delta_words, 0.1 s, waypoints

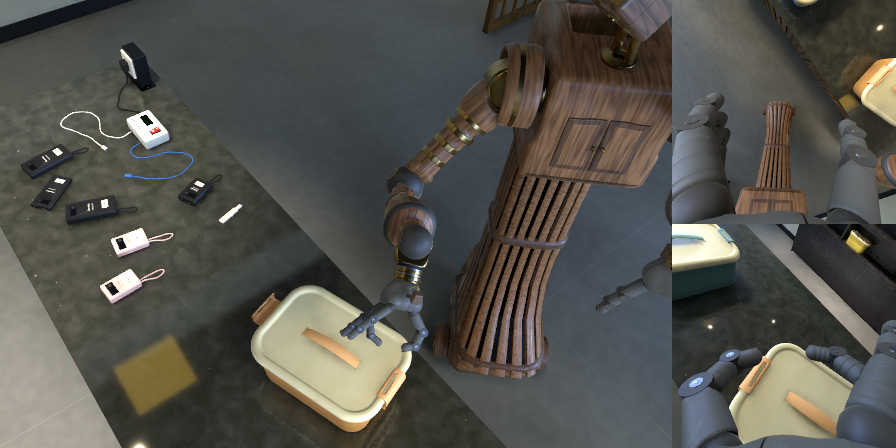R 147 1183 658, -22 55 -81, -94 -35 1, 46, tips 0 -33 129, 23 102 129, 0 31 131, -23 102 129. L 588 954 613, 0 100 0, -99 0 13, 126, tips 0 76 145, 23 -74 147, 0 -74 147, -23 -74 147. Camera 1502, 2 76 65, 100 -3 0

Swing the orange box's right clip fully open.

R down 36 away 7 tipaway 10 cw 5 tipright 4 open 1t500500500i500500500m500500500r500500500 L right 0
